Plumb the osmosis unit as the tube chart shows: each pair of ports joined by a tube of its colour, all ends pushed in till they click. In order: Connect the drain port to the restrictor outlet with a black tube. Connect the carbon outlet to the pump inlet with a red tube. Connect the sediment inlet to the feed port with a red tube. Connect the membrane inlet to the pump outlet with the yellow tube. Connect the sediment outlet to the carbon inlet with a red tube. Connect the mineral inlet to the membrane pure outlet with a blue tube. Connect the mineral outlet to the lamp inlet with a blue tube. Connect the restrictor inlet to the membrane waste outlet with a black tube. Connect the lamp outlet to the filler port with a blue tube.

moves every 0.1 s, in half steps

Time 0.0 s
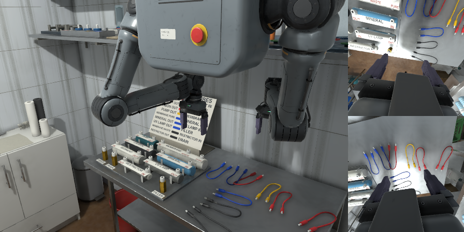C521 R597628520500600500575500434094e576577432 L515618517500600500575500433094e444572462

R500500500500500500460 L500500500500500500460
R503502497503496495460 L506502499503502495460
R508504490510492489460 L513504495507506488460
R522512472520480474500 L533512484518518473500
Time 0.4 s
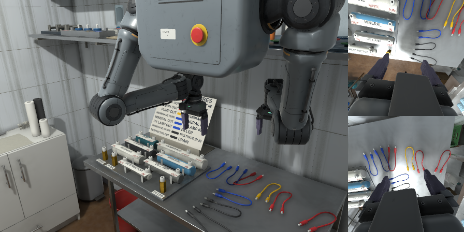C521 R599628519506600506578499437090e577578429 L517619516507600504572498430082e442571460

R534520454530462455500 L561520472532532455460
R538526437532450447460e606498352 L583522459540542445462e402448528
R540530422522440447460e623470362 L599522451542554444500
R544534411508436451500e628446386 L604520447541564449500
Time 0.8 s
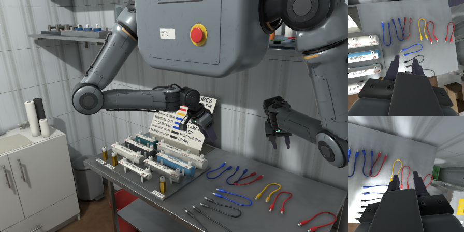C521 R607634504535588533592474470032e598577401 L536624508548585521542499409036e427562464

R549538397490436461500e604440404 L603514452537566458500
R545544392474436471500 L594506464531564468500
R539546393465434482500 L586500474522562474500
R534544397459434492500 L585498479514560480500
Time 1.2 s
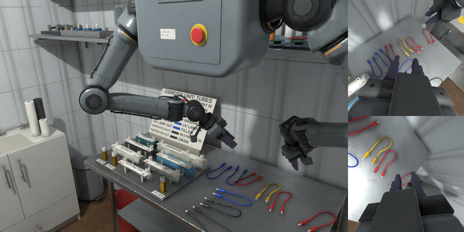C521 R616644480535587534587456524028e615565381 L556625500573568507497514401036e428566478

R520540406455432501500e486488444 L585498485503552489500
R505538420452432508500e473508474 L580500490493540496500
R487542437454434515500 L559502496483526506500
R479542458460442520500 L539502499481514513500
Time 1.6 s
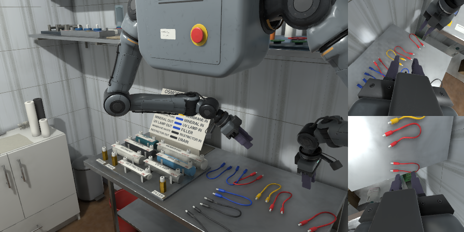C521 R616652464515598515563478575028e613564375 L571625498573567484473507404036e443575494

R477540473468462522500 L519502503486504512500
R477536481474480521500 L507502502492500508500
R483524488483492516500
R493510498492498508500
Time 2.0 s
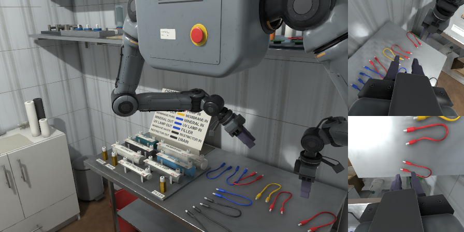C521 R612659460501600501553499585028e611569385 L573625498569569480472500404036e449577498

R497504497
hold
hold
hold
R500500502 B499503500
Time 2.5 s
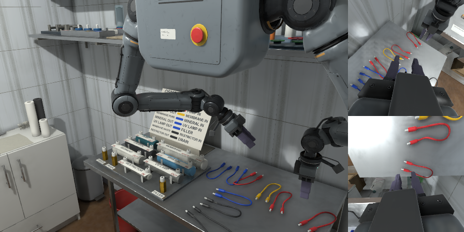C521 R612659460501600500553500585028e610569386 L573625498569569480472500404036e449577498

B496510500
B492519500
L496500501 B488528500
B485537500
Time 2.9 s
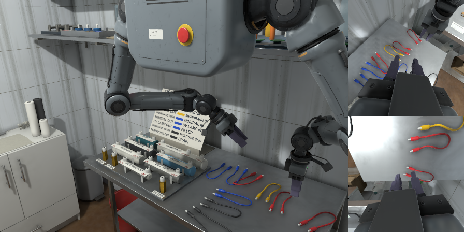C521 R603659464501600500553500585028e603570389 L563625501569569480472500404036e441577501

B482545500
B480551500
B478556500
B476559500
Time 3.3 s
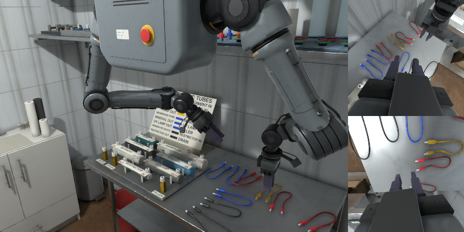C521 R579659472500600500553500585028e581570397 L540625510569569480472500404036e419577509

B475562500
B475562500
B476561500
B477559500
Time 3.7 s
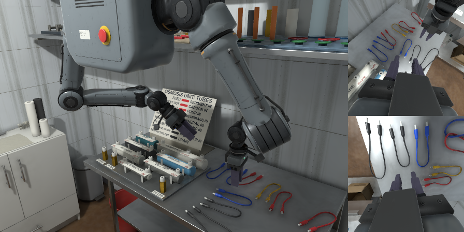C521 R551659482500600500553500585028e553570407 L512625520569569480472500404036e392577519

B478555499
B480550499
B482543500
B485535500
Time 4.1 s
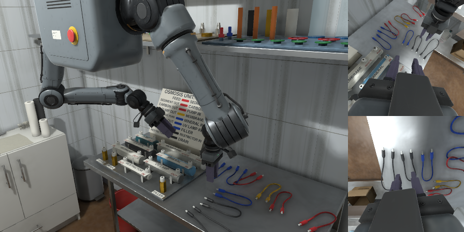C521 R530659490500600500553499585028e530570415 L490625528569569480472500404036e369577527

B489527500
B493518500
B497508500
hold
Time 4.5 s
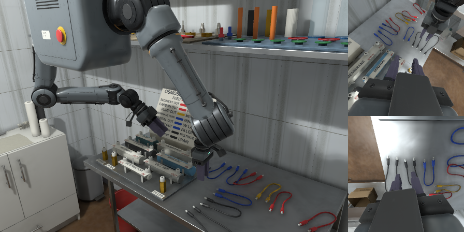C521 R523659492501600500553500585028e521570418 L484625530569569480472500404036e360577530

hold
hold
hold
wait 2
R500506500e500506500 L500506500e500506500
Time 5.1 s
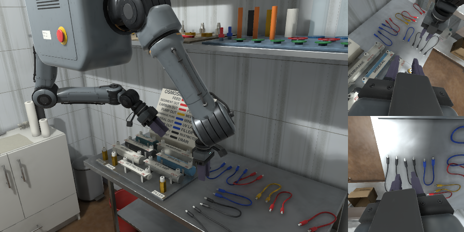C521 R524659492501600500553500585028e522570418 L484625530569569480472500404036e360577530

R500522500e500522500 L500522500e500522500
R500538500e500536500 L500538500e500536500
R500546500e500542500 L500546500e500542500
R500546500e500542500 L500546500e500542498
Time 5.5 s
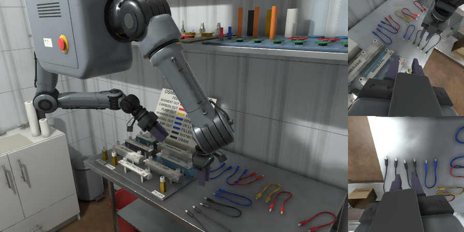C521 R524666492500600500553500585028e521576418 L484633530569569480472500404036e360583530

R500540500e500542500 L500540500e500542500
R500526500e500534500 L500526500e499534502
hold
hold
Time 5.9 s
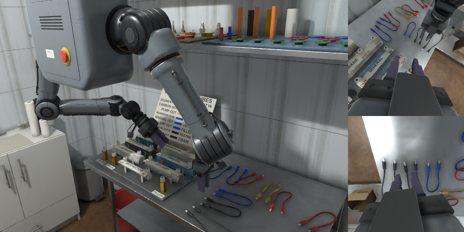C521 R523672492500600500553500585028e522583418 L484639530569569480472500404036e360590531

hold
hold
hold
R500508500 L500500500
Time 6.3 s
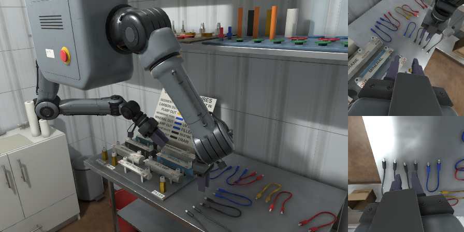C521 R524672492501600500553499585028e522583418 L484639530569569480472500404036e360590530

R501518498
R505542495
R509564494
R509574494
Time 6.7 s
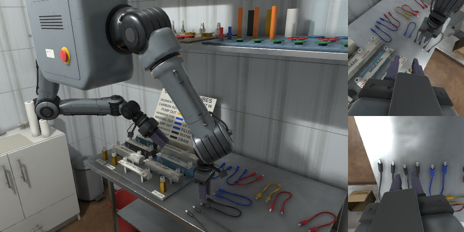C521 R525683491500600500553500585028e521583419 L484639530569569480472500404036e360590530

R507570494
R505552495
R503532497500500500472
R502516500
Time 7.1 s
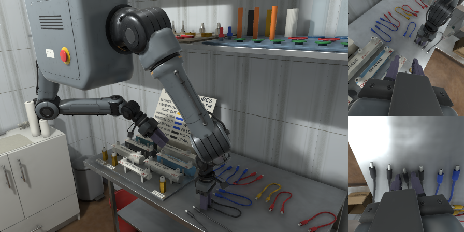C521 R526693490500600500553500585028e520584423 L484639530569569480472500404036e360590531

R500508500
hold
hold
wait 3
R498494500
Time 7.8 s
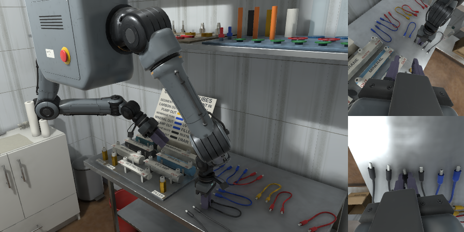C521 R526694490500600500553500585012e520584423 L484639530569569480472500404036e360590531

R498484500 L501500498
R500462500502498500500 L505500495
R502442500502494500500 L507500494
R501426506508484500500 L507500494
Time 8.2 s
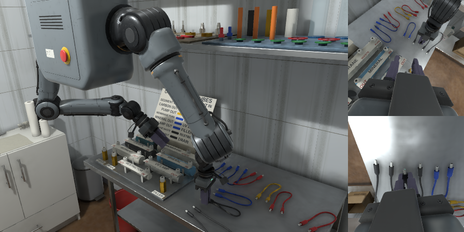C521 R526686490501600501551499586012e522583419 L485639529569569480471500404036e361590530

R498418517516468500500 L507500494
R496428524525450500500 L505500495
R495440528532438496500
R494448532537432493500
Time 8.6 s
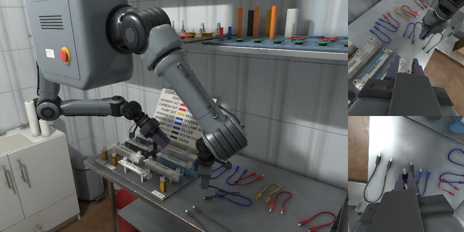C521 R525670495499598519519482597012e529575410 L486639528569569480472500404036e362590530

R493454531538430488500
R493456531539432482500
R493454531540436478500
R495454530541438473500
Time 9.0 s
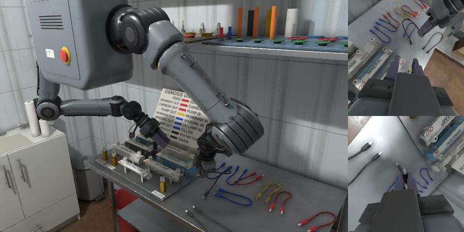C521 R523660502494590544467457584012e535566402 L486639528569569480472500404036e362590530

R496452532542438469500
R496452532543442465500
R495452530542444461500
R495452528543448456500
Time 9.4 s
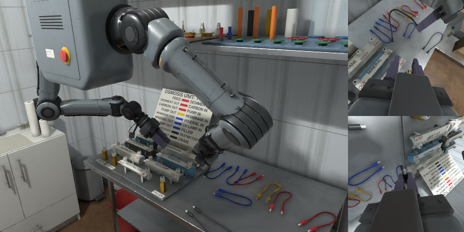C521 R522649509491574567425451544012e537560397 L486639528569569480472500404036e362590530

R493452529542452454500 L502500500
R495452528543454450500
R495450528545458448500
R495450528544464446500
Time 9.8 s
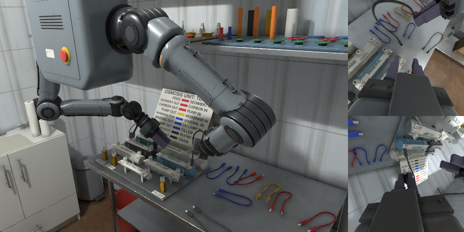C521 R521638515488553584403477500012e537558395 L486639528569569480472500404036e362590530

R494450526544468444500
R496452524542472444500
R495458520537478450500
R498472515525486467500
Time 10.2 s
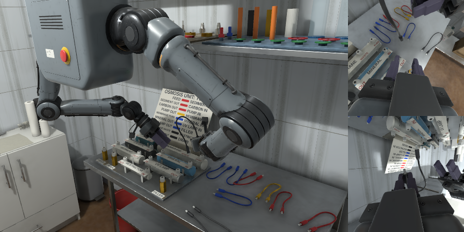C521 R520628520486530594405521479012e537559395 L486639528569569480472500404036e362590530

R498486509512494483500
R500494502506498492500
hold
hold
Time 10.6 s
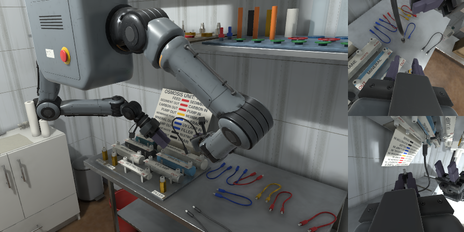C521 R520626521485525596407530478012e536560395 L486639528569569480472500404036e362590530

hold
hold
hold
hold
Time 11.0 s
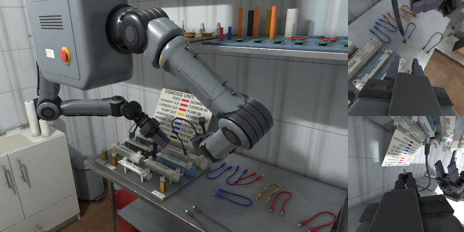C521 R520626521485525596407530478012e536560395 L486639528569569480472500404036e362590530

hold
hold
hold
hold
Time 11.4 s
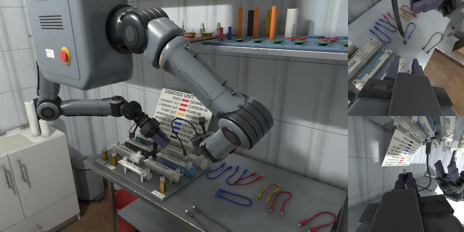C521 R520626521485526596407530478012e536560395 L486639528569569480472500404036e362590530

hold
hold
hold
hold
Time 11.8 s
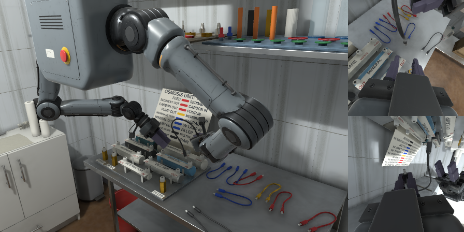C521 R520626521485526596407530478012e537560395 L486639528569569480472500404036e362590530

hold
hold
hold
hold
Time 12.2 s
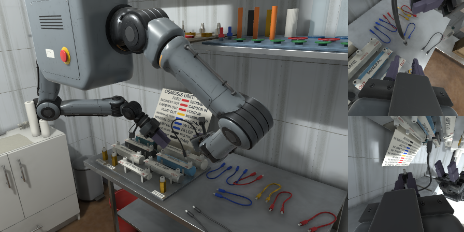C521 R520626521485526596407530478012e537560395 L486639528569569480472500404036e362590530

hold
hold
hold
hold
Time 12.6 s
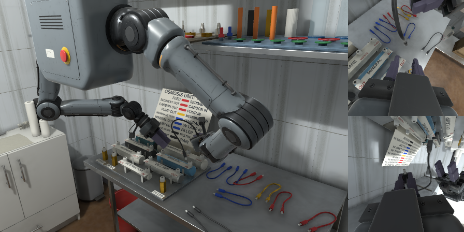C521 R520626521485526596407530478012e537560395 L486639528569569480472500404036e362590530

hold
hold
hold
hold
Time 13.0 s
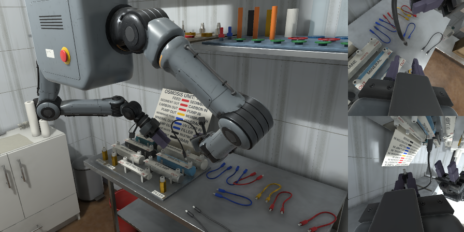C521 R520626521485526596407530478012e537560395 L486639528569569480472500404036e362590530

L504502499
L510506498496500499500
L524516496491502496500
L538526495486502495500
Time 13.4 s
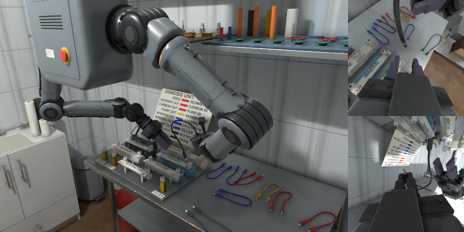C521 R519626521485526596407530478012e536560395 L490641527570567476471496404036e365591530

L551534491483504496500
L557538488482504494500
R500500502 L551534489486504495500
L538530486491502498500
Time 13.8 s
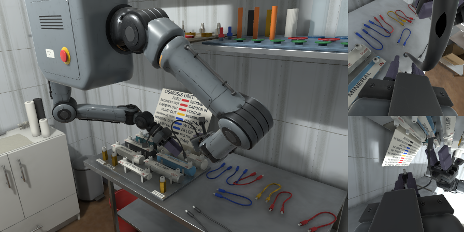C521 R520626521485526596407530478012e536560395 L501649525572561466468486406036e378594531

L529522491
L518516491500500500464
L511510495
hold
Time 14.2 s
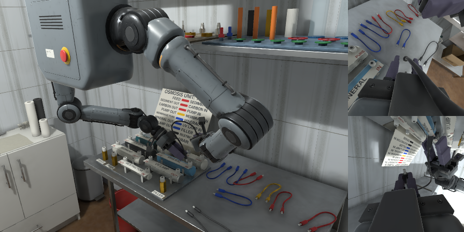C521 R520626521485526596407530478012e536560395 L505652523572561466468486406031e383594530

hold
L500500500
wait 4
R500500500500500500510
R500500500500500500509
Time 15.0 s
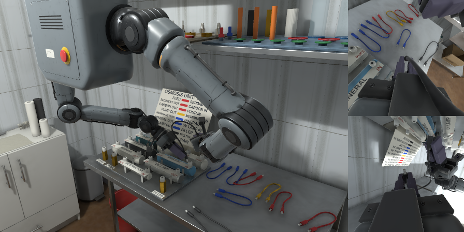C521 R520626521485526596407530478012e536560395 L505652523572561466468486406013e383594530

hold
hold
hold
hold
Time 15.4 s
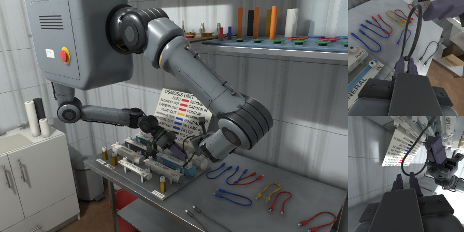C521 R520626521485526596407530478021e536560395 L505652523572561466468486406013e383594530

R500500498
R500498494
R502494483
R504490468
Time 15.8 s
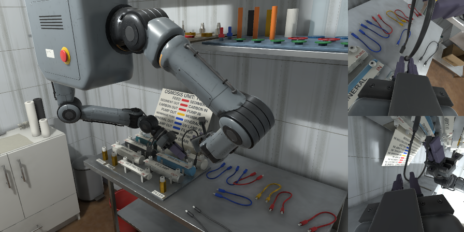C521 R520625519485525596407530478021e537559394 L505652524572561466468486406013e383594530

R508490457496502509500 L500494500500500502500
R510492450491504523500 L502488500503500503500
R511494460487506538500 L504478501506500507500
R510498475481508556500 L504466501509498510500
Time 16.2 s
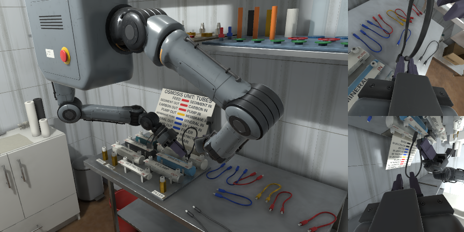C521 R522624509483530594402507480021e539551389 L505648524569565468468487406013e383594531

R510504489474512568515 L504458501511498512500
R508508498470516571500 L504456499511498512500
R507508502468518572500 L506456500511500512500
R507508502466520572500 L504456501511500512500
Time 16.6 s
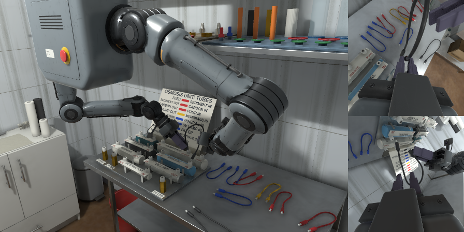C521 R523625509475539589412452496025e541548389 L506639524563573475470493405013e385594532

R508508500464522571500 L506454500512500514500
R508508500463524569500 L506454499512500514500e534502496
R509510502461526567500 L506458500511498512500
R507510502461528567500 L504466501509498510500
